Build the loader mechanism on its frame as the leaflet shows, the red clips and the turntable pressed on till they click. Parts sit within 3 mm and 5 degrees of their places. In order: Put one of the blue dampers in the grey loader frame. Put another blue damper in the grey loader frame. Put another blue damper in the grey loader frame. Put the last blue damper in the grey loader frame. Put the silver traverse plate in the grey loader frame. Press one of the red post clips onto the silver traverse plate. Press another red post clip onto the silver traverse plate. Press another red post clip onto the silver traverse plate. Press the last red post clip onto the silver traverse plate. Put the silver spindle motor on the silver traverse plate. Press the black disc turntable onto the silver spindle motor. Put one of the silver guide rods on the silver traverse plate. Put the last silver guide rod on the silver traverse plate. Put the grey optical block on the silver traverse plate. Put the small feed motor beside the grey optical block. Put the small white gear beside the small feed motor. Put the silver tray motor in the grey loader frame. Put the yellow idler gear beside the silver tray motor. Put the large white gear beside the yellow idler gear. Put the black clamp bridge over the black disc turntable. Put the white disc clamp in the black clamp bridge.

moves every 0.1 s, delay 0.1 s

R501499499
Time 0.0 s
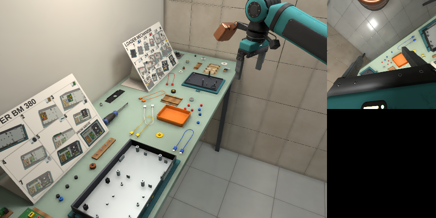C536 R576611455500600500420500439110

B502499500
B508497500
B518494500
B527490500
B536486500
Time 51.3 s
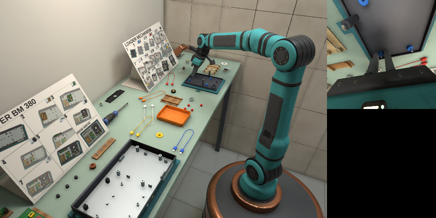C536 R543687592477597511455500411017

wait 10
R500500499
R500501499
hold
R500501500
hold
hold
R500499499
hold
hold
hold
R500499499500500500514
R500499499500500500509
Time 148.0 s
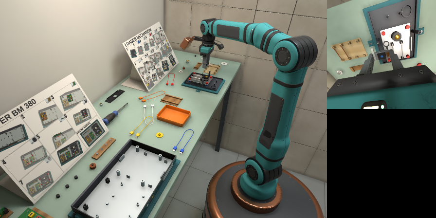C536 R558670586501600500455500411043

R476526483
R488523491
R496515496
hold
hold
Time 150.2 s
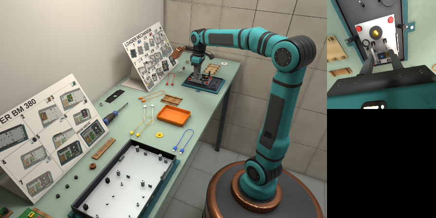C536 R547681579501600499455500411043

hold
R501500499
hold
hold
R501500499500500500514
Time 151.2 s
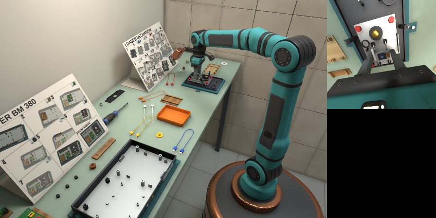C536 R548682579501600499455500411050

R494482496500502500500
R482479491500506500500
R466482481500512500500
R449488469500519500500
R438493459500526500500
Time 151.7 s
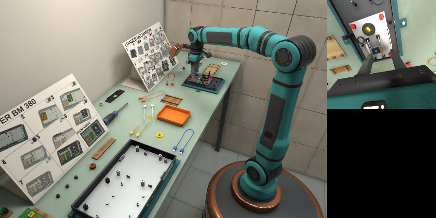C536 R542677576501600499449500414050

R432497450500531500500
R431498445500535501500
R432499443500538501500
R432499442500540501500
R432499442500541501500
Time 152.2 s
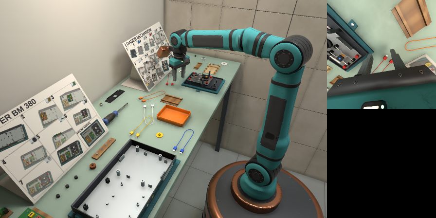C536 R516676557501600500418500443050

R431499443500541501500
R430499444500541501500
R430499446500541500500
R428500447500540500500
R427499449500538500500
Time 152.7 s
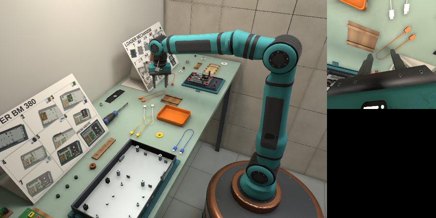C536 R490676536501600500400501494050

R426499451500536501500
R425499454500532501500
R423499458499527501500
R420499464499520501500
R417499472499512501500
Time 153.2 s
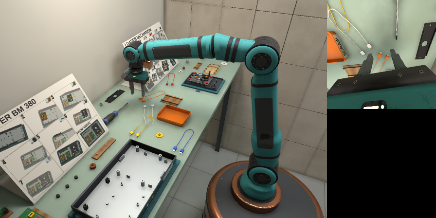C536 R462676517501600501407500537050

R415499482
R415500494
R421502503
R432505507
R449508508
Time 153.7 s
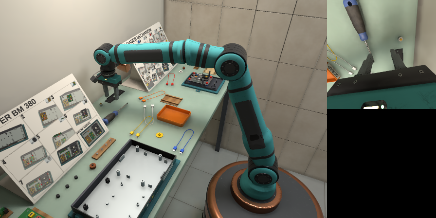C536 R430676512501600500410500544050

R469511506
R485512503
hold
hold
hold
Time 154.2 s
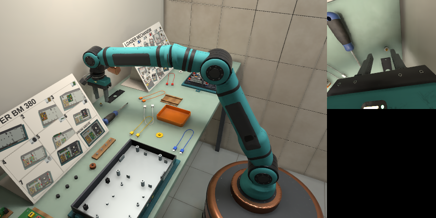C536 R419680513500600500410500544050

hold
hold
hold
hold
R502498501
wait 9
R502503500
R502508501
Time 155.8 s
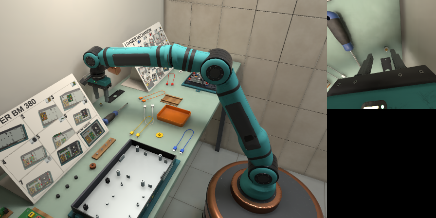C536 R419680514500600500410500544050

R502514501
R502517501
R502516501
R502513500
hold
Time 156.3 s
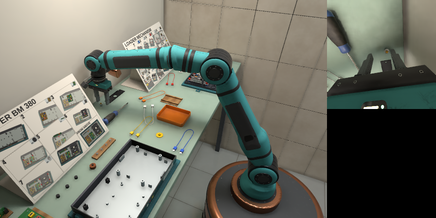C536 R419686514500600500410500544050

hold
hold
hold
R501498500500500500460
R501498500500500500460
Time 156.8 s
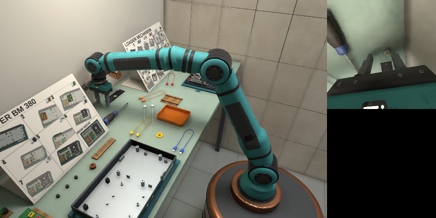C536 R419688514500600500410500544050

R501499500500500500460
R501499500500500500477
hold
hold
R501497500
R502490500
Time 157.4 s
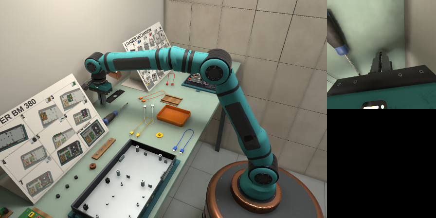C536 R419688514500600500410500544005

R503481500
R509465498
R518454496
R536456493
R555466492
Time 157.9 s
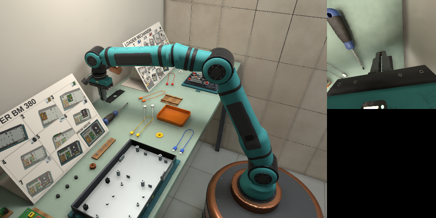C536 R422678514500600500410500544005

R572479497
R582489505
R585495516500499499500
R585498525500497499500
R585498532500490499500
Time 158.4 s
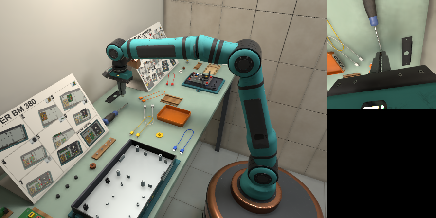C536 R449672515500600500410500544005

R584498536500483500500
R583498539501475500500
R582498541501470500500
R581498542501466499500
R580498543501464499500
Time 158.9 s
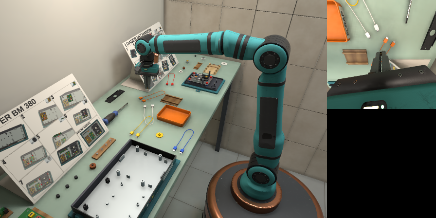C536 R480672530500600499402500519005

R580498544501462500500
R579498546501460500500
R579498547501459500500
R578499548501458500500
R577499549501459499500
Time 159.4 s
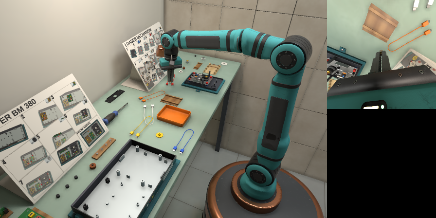C536 R509671548500600500405499468005

R577498550501459499500
R576498550501460499500
R576499551500462499500
R575499551500464500500
R573499550500468500500
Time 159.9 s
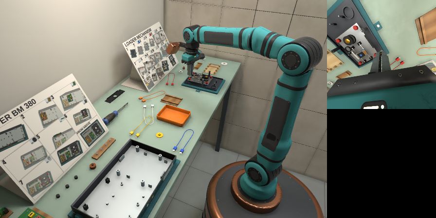C536 R538671567500600500435500424005

R564504544501473500500
R552509537501479499500
R535515525501486499500
R519517514500491499500
R508513506
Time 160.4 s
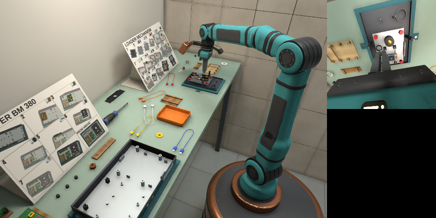C536 R559675582500600500461500408005

hold
hold
R500500499501500500500
hold
hold
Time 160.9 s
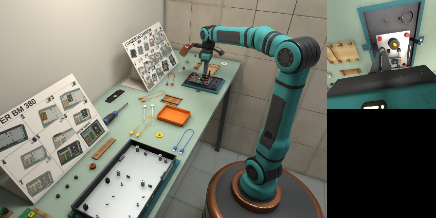C536 R560678583500600500464500407005

hold
hold
hold
R500499499
hold
hold
hold
R500499499
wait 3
R500499499
R499500498
R499502498
R499503498
R499504498
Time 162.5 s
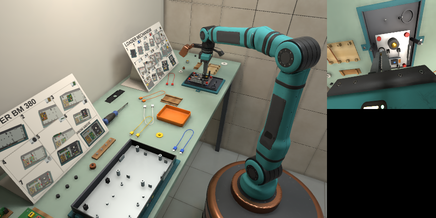C536 R560678583500600500463500407005

R500505499
R500506499
R501506499
R502505499
hold
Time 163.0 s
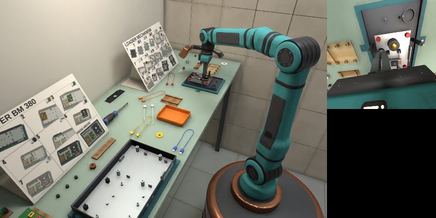C536 R559680583500600500463500407005

R501502499
hold
hold
R500499499500500500515
R500499499500500500509
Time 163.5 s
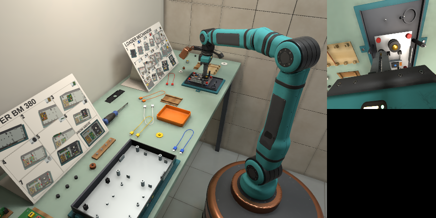C536 R560681583500600500463500407006

hold
hold
R500496499
R500490499500498500500
R496483502500495500500
R488479509500489500500
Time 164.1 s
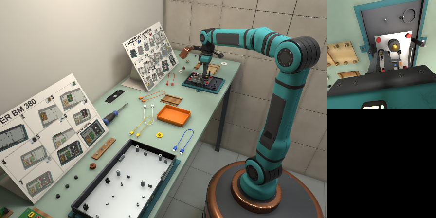C536 R560681583500600500464500407014

R475480520500481500500
R462486531500471500500
R453493538500463500500
R448497542500457500500
R446499542500455500500
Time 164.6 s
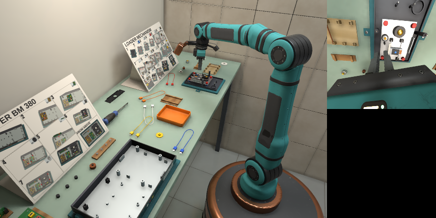C536 R550675590500600500490500401014

R446499543500456500500
R449502540500460500500
R457507535500467500500
R468512525500476501500
R481515515500486501500
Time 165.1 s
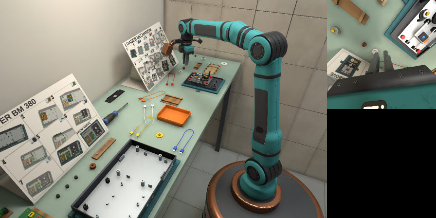C536 R530675606501600500544500410014

R491514507500493501500
R497509502
R499504500500499500500
hold
hold
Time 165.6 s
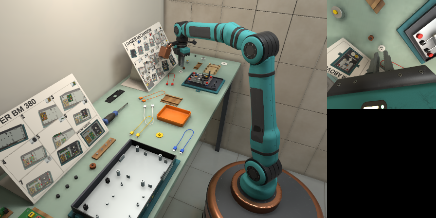C536 R525680610500600500555500417014

R501499499
hold
hold
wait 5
R500505499500500500510
R500512499
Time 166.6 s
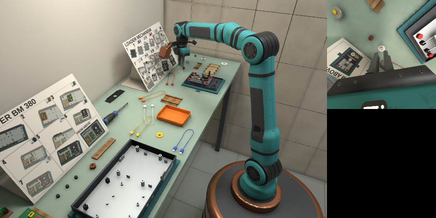C536 R525680610500600500555500417015

R500520499
R500523499
R501521499
R501516499
R501509499
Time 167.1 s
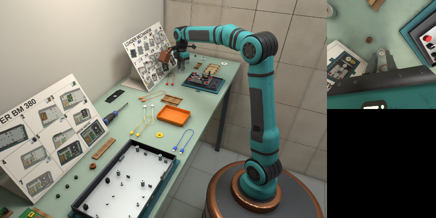C536 R525688610500600500555499417024

hold
R500501499
hold
hold
R500499499500500500484
hold
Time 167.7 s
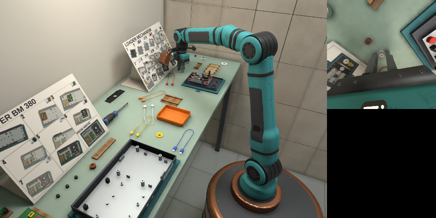C536 R525690610500600500555500417024

hold
hold
R501494500
R501487500
R502474498500498500500
R504459495500494500500
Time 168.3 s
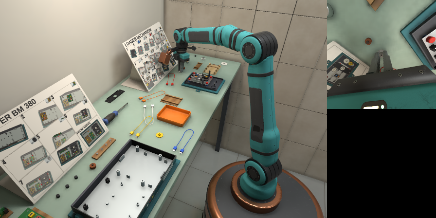C536 R525689610500600500555499417011

R511454490501490500500
R520459483500488500500
R532471473500485500500
R545481462500482500500
R554488454500480500500
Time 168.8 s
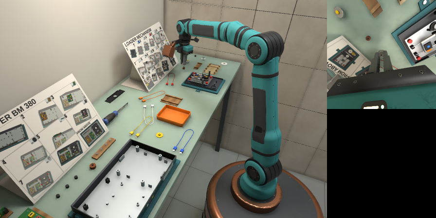C536 R530675606500600500565500424011

R560490449500479500500
R557494451500481500500
R549499458500484499500
R536505469500489499500
R522510481
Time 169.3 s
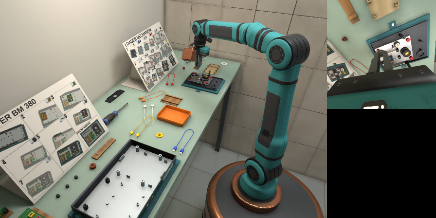C536 R551672589499600501582501443011

R511511490
hold
hold
hold
hold
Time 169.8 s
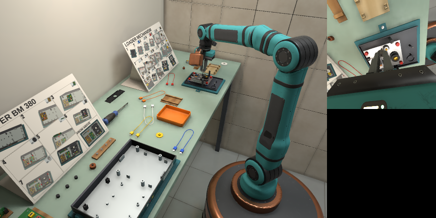C536 R556675585500600500585500448011

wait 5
R500499499
R500500499
R499502499
R499504499
R499505499
R500506499
R500507498
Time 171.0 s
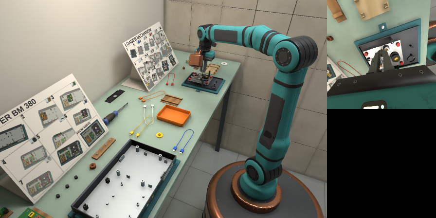C536 R556676585500600500585500448011

R501507498
R500507499
R500508499
hold
R500503499
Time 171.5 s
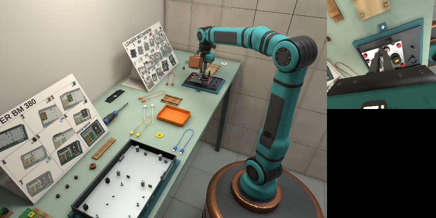C536 R556679585500600500585500448011

hold
hold
hold
R500499499500500500515
R500499499500500500508
hold
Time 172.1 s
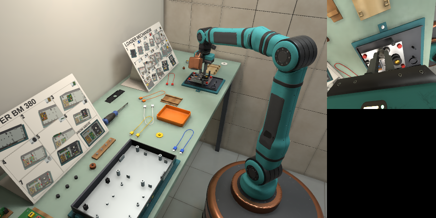C536 R556680584500600500585500448026

R501499499
hold
R501495500
R500490501
R497487511
R493487524
R488491543500501500500
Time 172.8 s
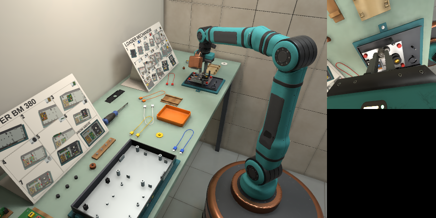C536 R556678585500600500585500448019

R484495559500502500500
R481497570500503500500
R479498576500504500500
R478499578500504500500
R478499579501504500500
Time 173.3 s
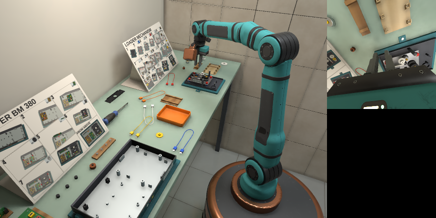C536 R550676606500600500584499445019

R479499577501503500500
R480499574501503500500
R482502564
R485505551501502500500
R490508533
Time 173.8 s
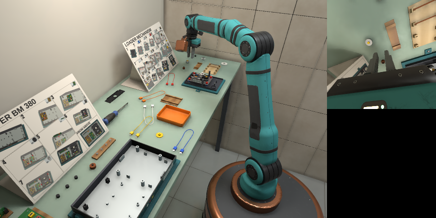C536 R541676635500600499581499442019

R495510517
R498509507
hold
hold
hold
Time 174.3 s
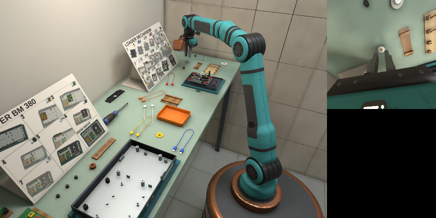C536 R538680644500600500581500441019

hold
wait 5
R500504498500500500517
R500511498
R500519499
R500522499
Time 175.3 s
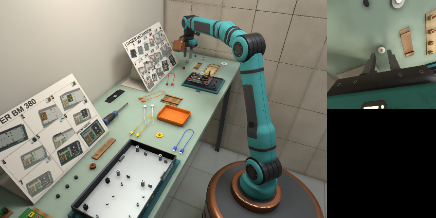C536 R538681644500600500581500441036

R500520499
R500516499
hold
hold
hold
